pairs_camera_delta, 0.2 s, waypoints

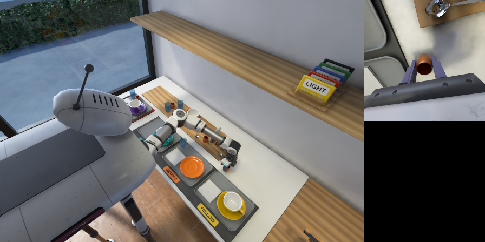R 297 309 1228, -1 69 72, 76 -47 46, 36. Base. Camera 1123, 1 -69 -72

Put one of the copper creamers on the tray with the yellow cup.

position x=-2 y=-5 z=-23 grip=-4 | base forward=+0 left=+0 turn_left=+0.0
